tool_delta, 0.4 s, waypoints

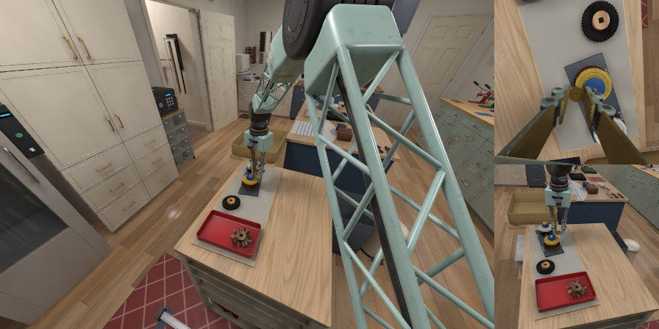R 56 573 715, 0 100 -1, -76 1 65, 29. Camera 719, 0 59 81, 100 0 0

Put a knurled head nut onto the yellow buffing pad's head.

R507533499500500432491
